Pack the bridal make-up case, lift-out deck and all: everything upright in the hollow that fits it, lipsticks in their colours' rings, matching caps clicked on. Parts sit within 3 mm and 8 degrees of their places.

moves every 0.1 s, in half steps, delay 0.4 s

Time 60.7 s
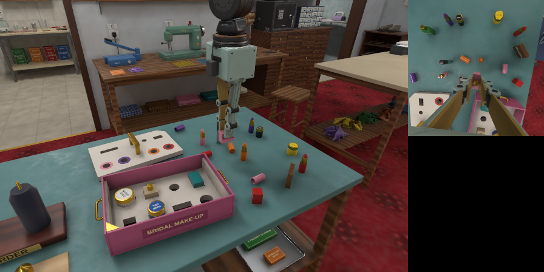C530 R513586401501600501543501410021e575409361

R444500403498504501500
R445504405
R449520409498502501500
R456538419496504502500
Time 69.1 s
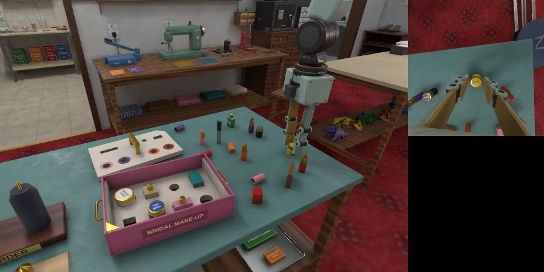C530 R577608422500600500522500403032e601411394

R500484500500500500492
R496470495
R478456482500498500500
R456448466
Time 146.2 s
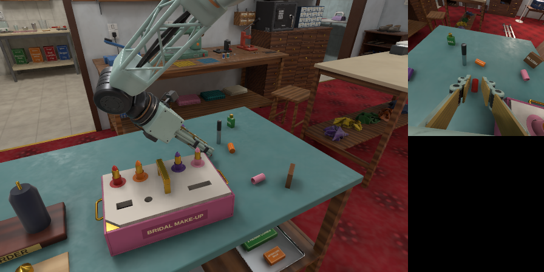C530 R500610416562570536551499414034e537482351

R500500500501498502479
hold
hold
hold
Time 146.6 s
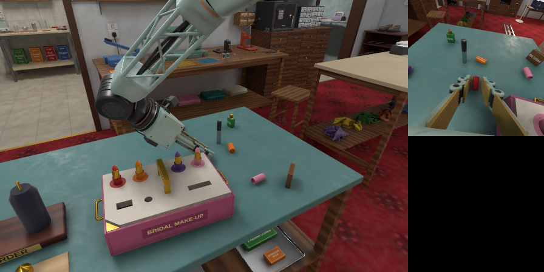C530 R500612416561570536551500414034e537483351

hold
hold
R500498500500502500491
R500484500
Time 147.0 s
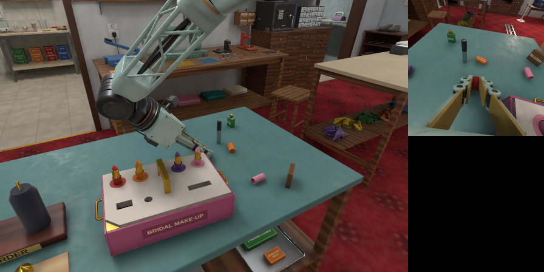C530 R500612416561571537552500414020e537482350

R496470497498500501500
R485452487493494508500
R472444476486488518500
R465446466481484525500
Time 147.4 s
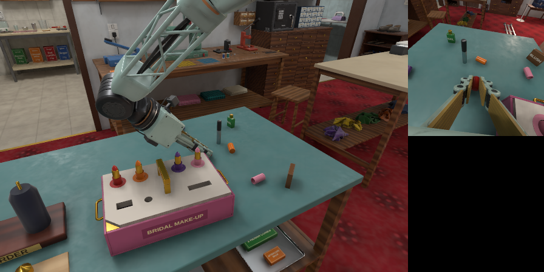C530 R500610416561571536551500414020e537481350

R463458465478482528500
R460466464476482529500
R460468464474482528500
R460470464471482527500
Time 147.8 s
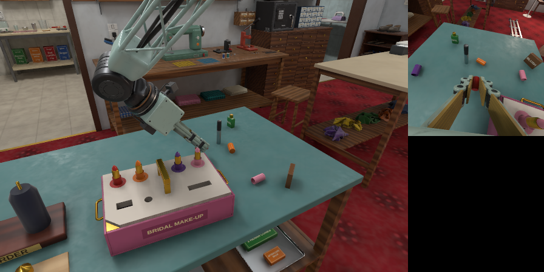C530 R494599410548580536560500420020e540462348

R460474464471482527500
R460474464471482527500
R461474466470482526500
R461472466469482524500
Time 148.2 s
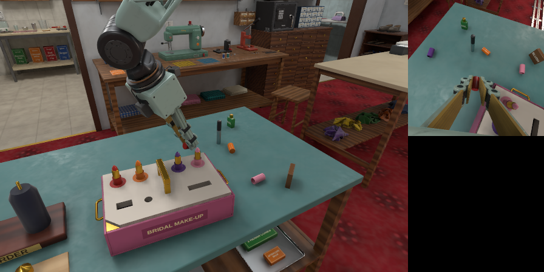C530 R486593403527593527571500429020e547442346

R463474465467482523500
R462474463466482521500
R461476466466482521500
R461476466465482519500
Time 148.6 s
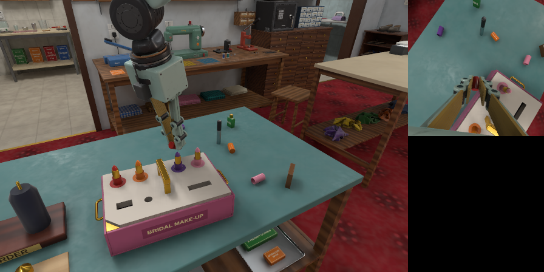C530 R477587395508599511580500440020e554430348

R461474466465482519500
R461474466465482519500
R460474464464480518500
R460474464463480516500
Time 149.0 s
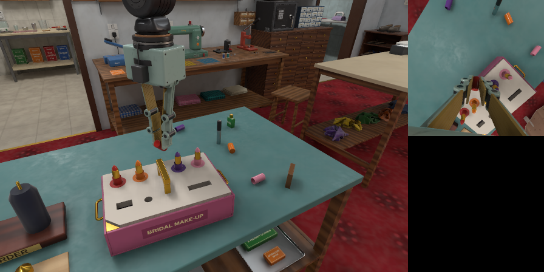C530 R469582387495599490588499452020e558427353

R460476464462480514500
R460478464461482515500
R460482464460482513500
R463490465461482512500
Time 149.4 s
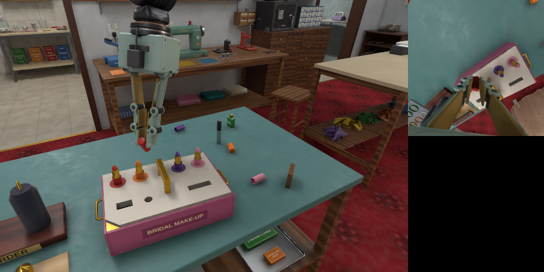C530 R462577380488595469593500463020e558431360

R464498467462484510500
R470512470466486508500
R476526478472488507500
R487532486480494505500
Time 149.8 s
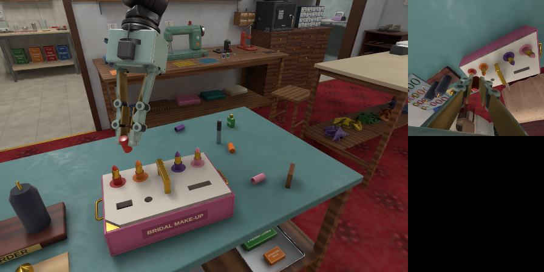C530 R453572371488582444598499479020e555446366

R496528495
R499516498
R500506500
hold
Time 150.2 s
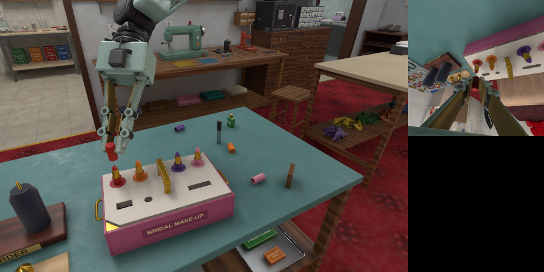C530 R448577367491572431599499487020e550467371

hold
R500500500
R501502502503500501500
R502506504
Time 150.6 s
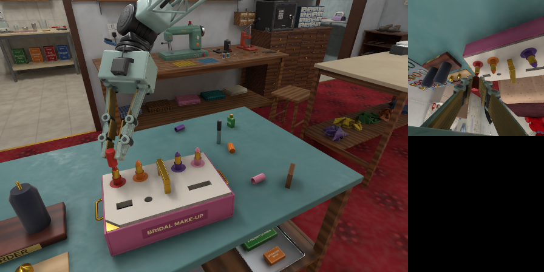C530 R448578367490571430599500486020e550469372

R501508502
R500512500
R500512500
R500512500
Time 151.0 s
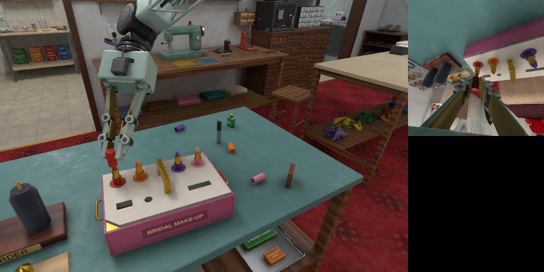C530 R448579367490572431599501486020e550469371

R500512500
R500512500
R500512500
R500512500
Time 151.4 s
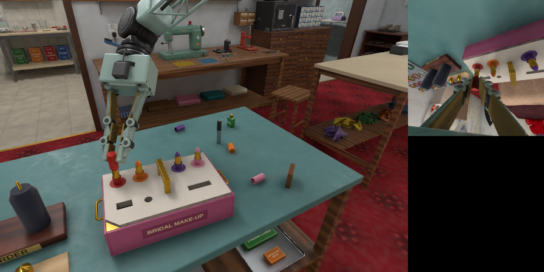C530 R448581367490572431599500486020e550470372

R500512500
R500512500
R500510500
R500510500
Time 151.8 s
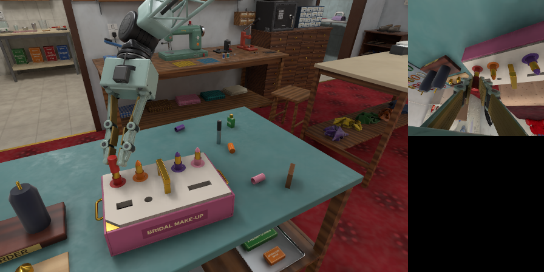C530 R449584367490572431599500486020e549472372

R500510500
R500512500
R500512500
R500514500
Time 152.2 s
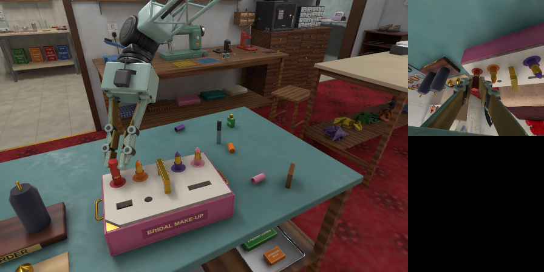C530 R449586367490572431599500486020e549474372

R500518500
R500502500500500500500
hold
hold
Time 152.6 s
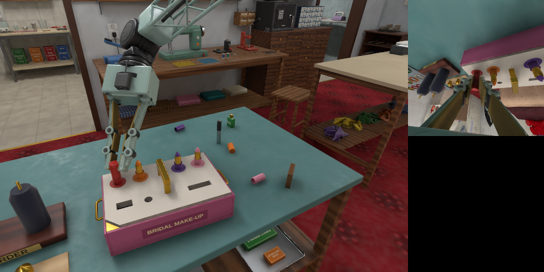C530 R449587367490571430599501486020e549475372

hold
hold
hold
R500502500502500499510
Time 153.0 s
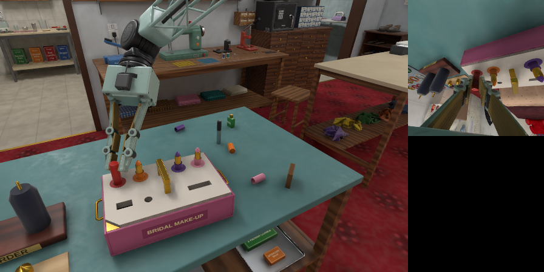C530 R449587367490571431599501486020e549475372

R500502500502500499507
hold
hold
R500498500
hold
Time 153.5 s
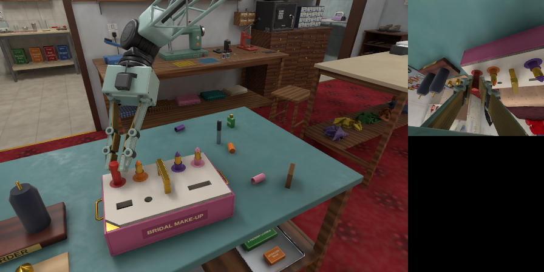C530 R449588367490572431599500486026e549475372

hold
R500498500
R500486500
R500468500
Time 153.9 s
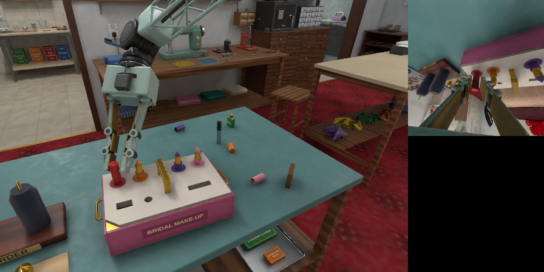C530 R449588367490572431599500486027e549475372

R500448500
R501438502
R511448508505502497500
R525464519513502494500
R543484533521504488500
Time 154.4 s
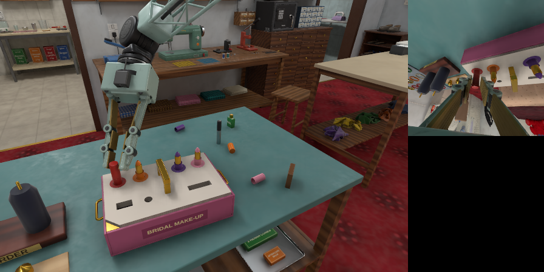C530 R448581367489572431599501486027e550470372

R558500545528504484500
R568510552534502483500
R574516555538502482500
R576524559540500482500
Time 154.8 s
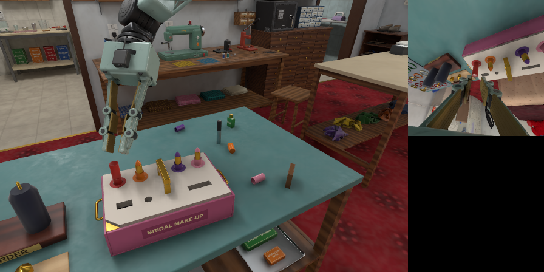C530 R452573370490576436599499484027e553456370

R579528562541496484500
R583530564542494486500
R583530564540492487500
R583532564539490490500
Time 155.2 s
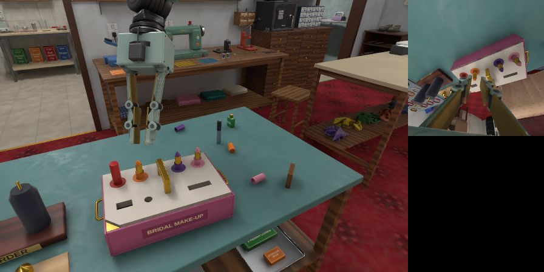C530 R467576381497589454597493479027e558440367

R583534564539488492500
R584532563538486495500
R583532564534484497500
R583534564530480498500
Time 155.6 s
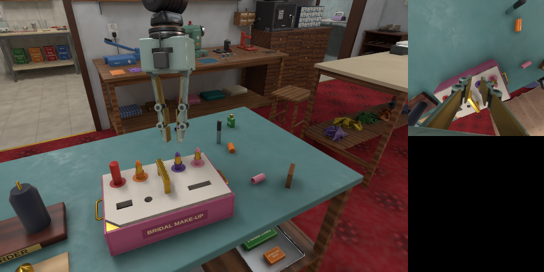C530 R487584396505598482598491481027e563428364

R583534564527480500500
R581536561523480502500
R575538557520478504500
R561538548515480504500
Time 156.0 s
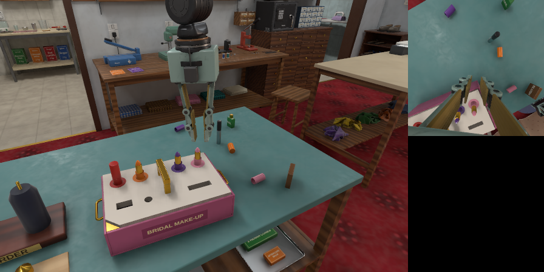C530 R505591410506600505599495490027e568420364

R549534536511486504500
R531528523505492502500
R517522512503494501500
R504512505
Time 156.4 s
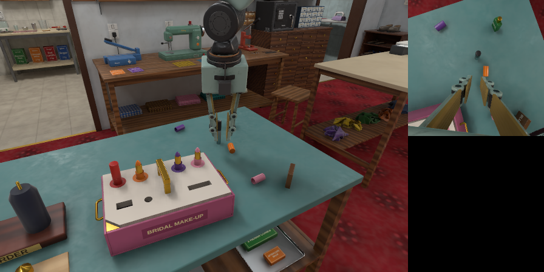C530 R521599422500598518600499505027e574417370

R503506501502500499500
hold
hold
R501510502502500499507
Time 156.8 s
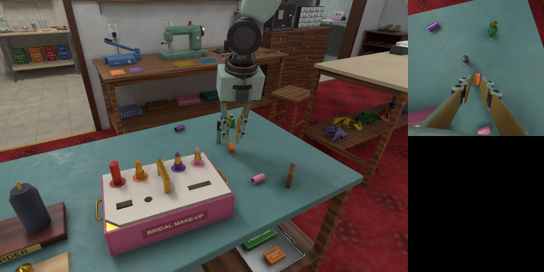C530 R525603425497598520600501510027e575419373

R501520502
R500530500
R502534499
R500528500
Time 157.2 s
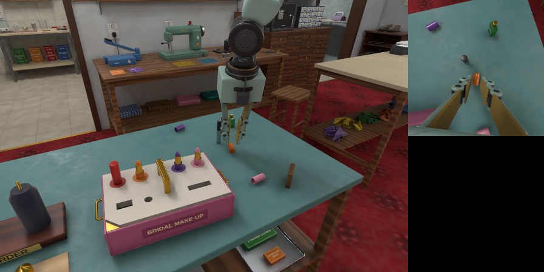C530 R525604425498598521600500510027e575419373

R501520502500500500500
R500510500
hold
hold
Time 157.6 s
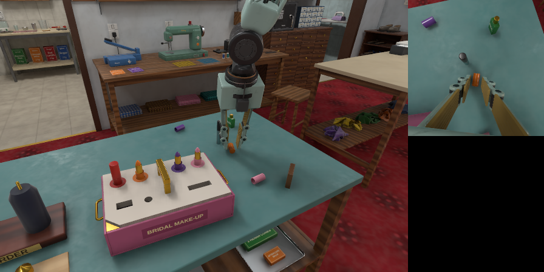C530 R525611425498598521600500510034e572424375

hold
R500500500500500500479
hold
hold
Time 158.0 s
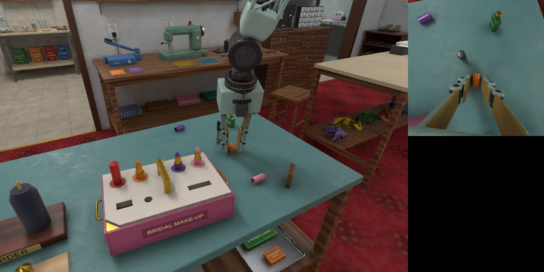C530 R525612425498598521600500509034e572425375

hold
hold
hold
R500498500
R500486500
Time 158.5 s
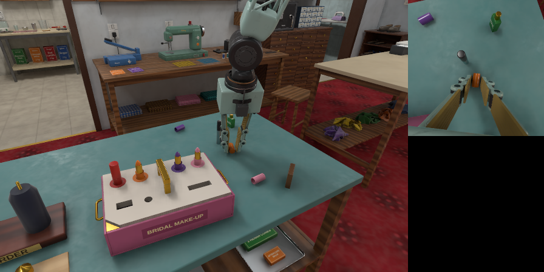C530 R525612425498598521600500509020e572425375

R497472499498500501490
R489462492493502499500
R480462483485502496500
R473462477480502496500
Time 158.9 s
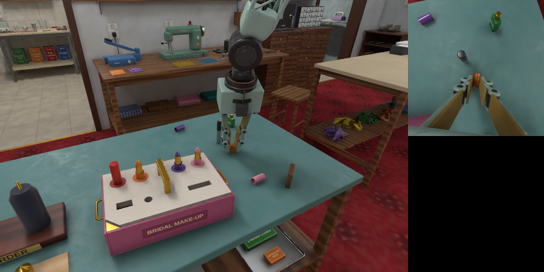C530 R525610425498598521600500510020e572424375

R465462470472504498500
R457462461466506499500
R448466457460506500500
R446468453458504501500
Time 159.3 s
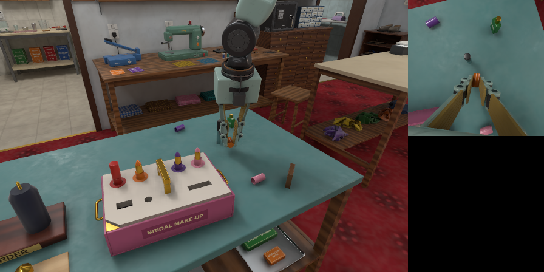C530 R522603422500599513600499508020e574420373

R444472454456504501500
R447472455456506501500
R447474455456506501500
R447472455457506503500
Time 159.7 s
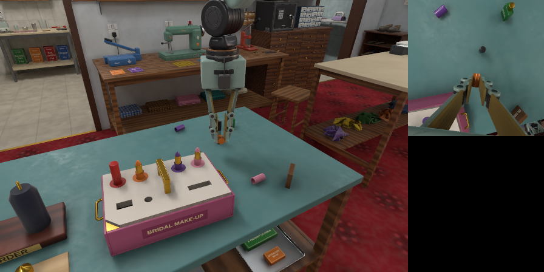C530 R512595414502599489600498504020e573423376

R446474453457508503500
R447474455457508503500
R447474455455508504500
R447474455456506506500
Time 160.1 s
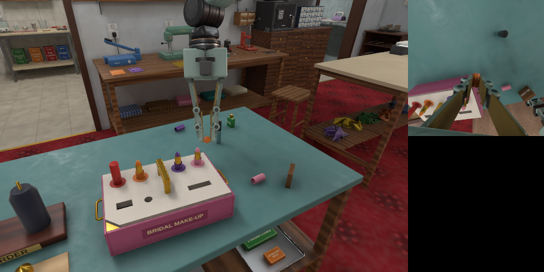C530 R499588403502591459600498500020e570434381

R447476455456508506500
R449474454455508504500
R449474456455508504500
R448474457456508506500
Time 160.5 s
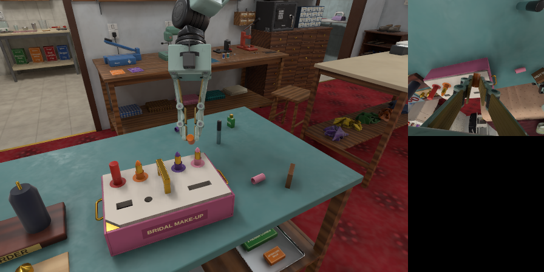C530 R489582395499579439600499497020e566449386

R447476455456508506500
R449480454454508507500
R449488456454510507500
R451494459456510506500
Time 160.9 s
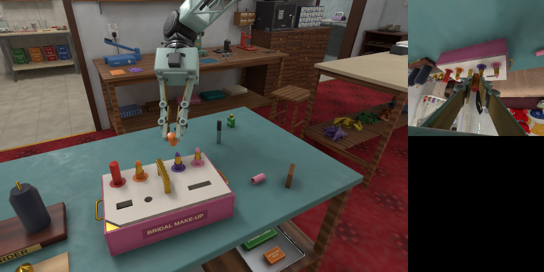C530 R476575384494557418600499493020e562468389

R458508465462508505500
R465522470469506504500
R480530481478506504500
R491528491
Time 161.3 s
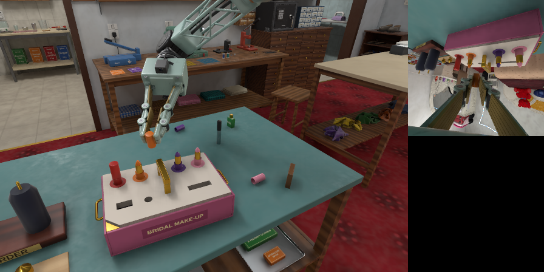C530 R465573375490533406599499489020e558490390

R499518498
hold
hold
hold
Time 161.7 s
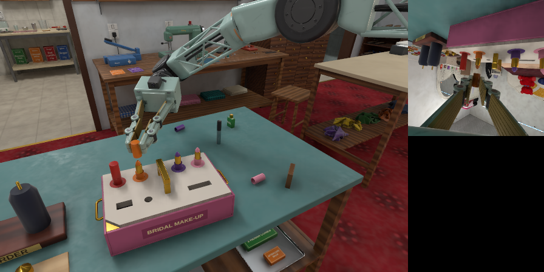C530 R461578372487521403599500487020e557509389

hold
hold
R500502500
R500506500
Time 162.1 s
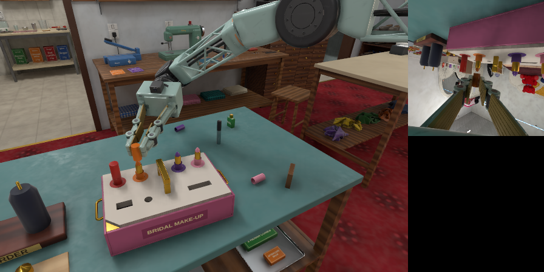C530 R461578372486521403599500486020e557509390

R500510500
R498512501
R500512500
R500512500
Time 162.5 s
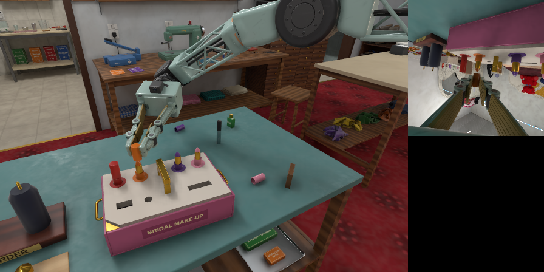C530 R461579372487522403599500486020e557509390

R499512498500502500500
R500512500
R500512500
R500512500
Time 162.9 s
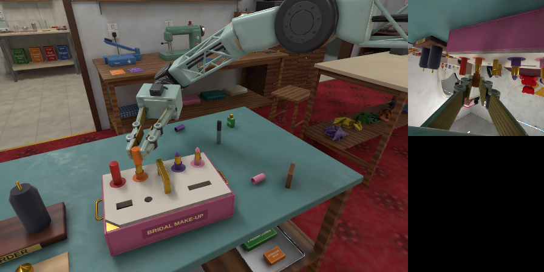C530 R461581372487521403599500486020e557512390

R500512500
R500510500
R500512500
R500512500
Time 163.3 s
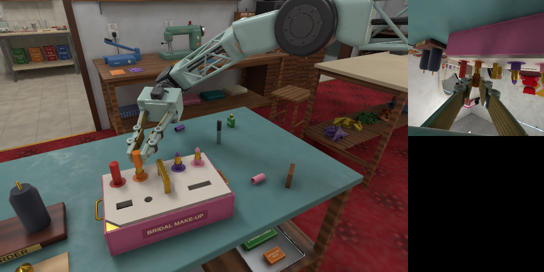C530 R461584372486522403599500486020e558514390

R500512500
R500512500
R500512500
R500514500
